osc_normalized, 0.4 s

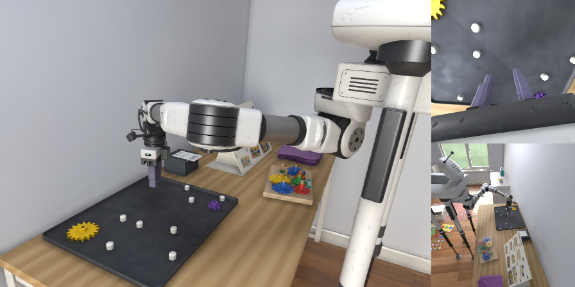R 711 179 133, 0 0 -100, 48 -88 0, 36. Base. Camera 59 761 553, 56 -77 -32, -80 -60 5

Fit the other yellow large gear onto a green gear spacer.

[0.303, 0.690, -0.006, -0.004, 0.003, 0.060, 0.35, 0.000, 0.000, 0.000]
